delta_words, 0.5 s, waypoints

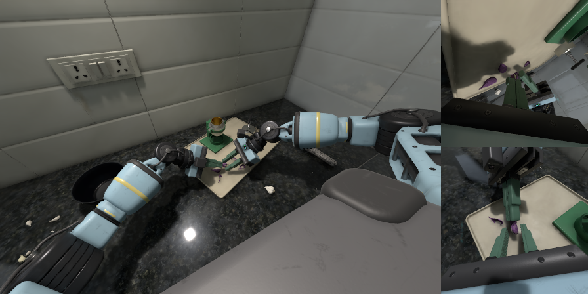R 26 479 381, -73 66 -15, -33 -15 93, 27. L -6 467 372, 84 50 22, 22 -68 70, 0. Base. Head -27 45. Camera 514, 0 71 71, 100 0 0

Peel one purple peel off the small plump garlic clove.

R right 5 down 6 away 5 tipnear 8 ccw 8 tipright 12 L right 6 down 9 away 2 tipaway 6 cw 5 tipleft 2 close 1 B500500500
